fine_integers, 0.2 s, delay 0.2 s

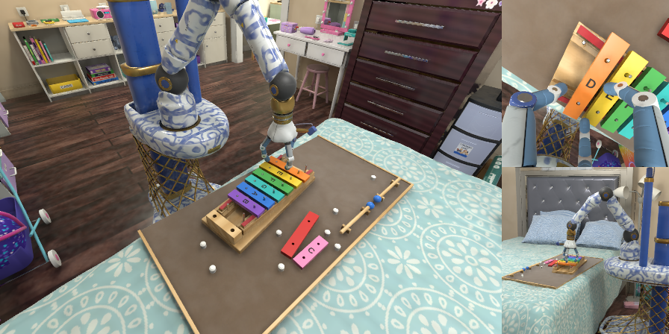R 475 143 99, 6 6 -100, 11 -99 -6, 69, tips 0 -39 147, 34 20 147, -43 23 147. Base. Camera 872 -377 597, -56 53 -64, 68 73 1
47524,14283,9904,-30742,-1660,-1010,6931,0,-3923,14674,3438,1991,14694,-4303,2346,14704,0,0,0

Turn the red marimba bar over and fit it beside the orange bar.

50765,12984,11544,-31067,-2515,-1041,6451,0,-3913,14676,3394,1979,14689,-3595,2110,14698,6,15,0
